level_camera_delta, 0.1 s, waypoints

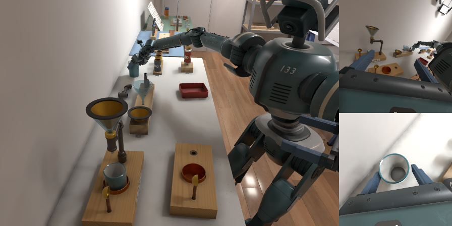R -204 595 1517, -51 74 44, 66 1 75, 84. L 293 324 453, -76 7 64, 64 -6 76, 110. Base. Camera 669, 2 53 85, 100 -3 0

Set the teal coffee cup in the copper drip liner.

R499502501500500499445 L500500500 B500500500
